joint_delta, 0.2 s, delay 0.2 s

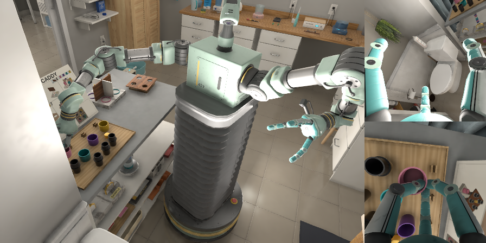R joints 88 43 -101 72 -122 70 -67, 671 -350 85, 37 -5 -93, -13 -99 0, 0, tips 0 -9 146, 6 4 146, -7 4 146. L joints 153 44 81 138 3 134 5, 199 398 320, 85 -49 -21, -53 -80 -29, 142, tips 0 82 147, 71 -41 147, -71 -41 147. Torso joints 389. Base. Camera 939 545 897, -60 -50 -63, -66 75 5

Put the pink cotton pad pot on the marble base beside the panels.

R558642465753345668863499t500508496i493493495m506494496 L499499502500501500501500 B500500500
